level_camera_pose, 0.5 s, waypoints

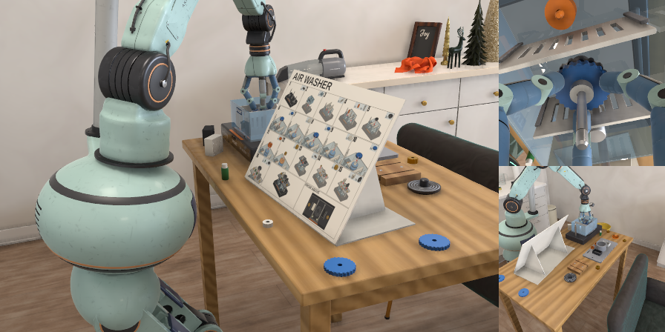R 21 368 1560, 0 100 0, 90 0 -44, 37, tips 0 -26 146, 23 13 146, -23 13 146. Base. Camera 496, -1 34 94, 100 4 0
R505592640500600500590500456037t500500500i500500500m500500500 B500500500

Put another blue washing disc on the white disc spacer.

R507576638500600500590500456039t500499500i501501501m499501501
